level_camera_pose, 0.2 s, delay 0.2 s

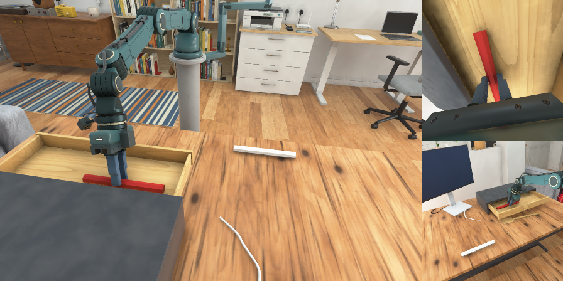R -209 407 392, 8 90 -42, 13 41 90, 21. Camera 1244, 2 59 81, 100 -3 0
R448602348508590458513541590021

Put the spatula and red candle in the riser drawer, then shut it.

R448602348508590458513541590036
